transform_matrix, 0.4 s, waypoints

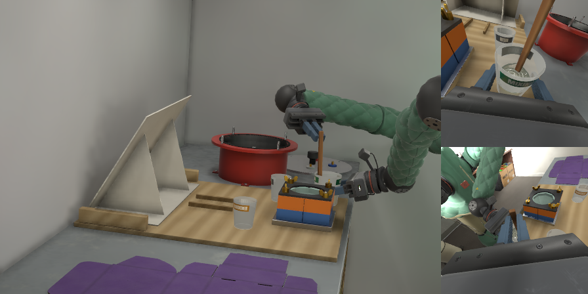R 621 -494 194, -18 91 -37, 98 19 0, 11. L 600 -449 51, 82 -47 -32, -50 -87 0, 68. Base. Camera 1299 1448 576, -20 -96 -21, -98 19 7
right matrix: -0.074 0.981 -0.177 0.621 0.359 0.192 0.913 -0.494 0.930 0.004 -0.367 0.194; gripper: 0.011
left matrix: 0.278 -0.501 0.820 0.600 -0.165 -0.865 -0.473 -0.449 0.946 -0.003 -0.323 0.051; gripper: 0.068
base: 0.000 0.000 0.000

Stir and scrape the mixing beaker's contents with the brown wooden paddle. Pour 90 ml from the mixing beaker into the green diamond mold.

right matrix: -0.076 0.981 -0.179 0.566 0.362 0.194 0.912 -0.466 0.929 0.004 -0.370 0.193; gripper: 0.000
left matrix: 0.276 -0.501 0.820 0.599 -0.164 -0.865 -0.474 -0.449 0.947 -0.004 -0.321 0.052; gripper: 0.064
base: 0.000 0.000 0.002
